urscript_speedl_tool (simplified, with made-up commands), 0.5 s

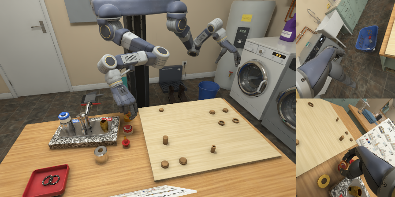R -93 449 560, 0 100 0, 64 0 -77, 28, tips 15 24 124, 23 67 125, 6 66 126, -10 43 56, -22 42 51. L 483 370 952, 0 100 0, -89 0 47, 96, tips 15 12 123, 21 -106 124, 4 -106 125, -13 -107 122, -28 -104 102. Base. Camera 539, -1 55 84, 100 2 0

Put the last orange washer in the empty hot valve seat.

right: speedl(in_tool([-0.181, -0.093, -0.015, 0.00, 0.00, 0.03]), a=5)
right: rq_move(222)
right: set_thumb([0.000, 0.000, 0.000])
right: set_index([0.000, 0.000, 0.000])
right: set_middle([0.000, 0.000, 0.000])
right: set_ring([0.000, 0.000, 0.000])
right: set_little([0.000, 0.000, 0.000])
left: speedl(in_tool([0.001, 0.000, 0.000, 0.00, 0.00, 0.00]), a=5)
left: rq_move(0)
left: set_thumb([0.000, 0.000, 0.000])
left: set_index([0.000, 0.000, 0.000])
left: set_middle([0.000, 0.000, 0.000])
left: set_ring([0.000, 0.000, 0.000])
left: set_little([0.000, 0.000, 0.000])
set_base([0.000, 0.000, 0.000])
